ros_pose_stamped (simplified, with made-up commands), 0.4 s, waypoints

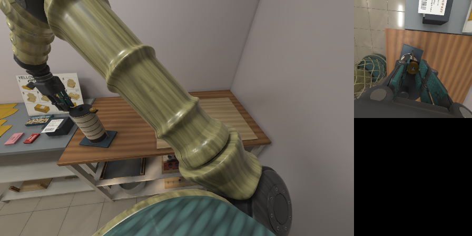R 899 -7 268, 1 0 -100, 65 -76 0, 24. Base. Head -44 43. Camera 111 -58 677, 53 -51 -68, -69 -72 0
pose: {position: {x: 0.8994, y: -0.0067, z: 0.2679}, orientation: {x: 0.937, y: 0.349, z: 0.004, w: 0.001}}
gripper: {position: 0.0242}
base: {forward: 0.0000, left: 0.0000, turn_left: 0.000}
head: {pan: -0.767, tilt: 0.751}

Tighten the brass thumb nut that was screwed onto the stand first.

pose: {position: {x: 0.8982, y: -0.0078, z: 0.2677}, orientation: {x: 0.939, y: 0.344, z: 0.003, w: 0.001}}
gripper: {position: 0.0464}
base: {forward: 0.0002, left: -0.0001, turn_left: 0.000}
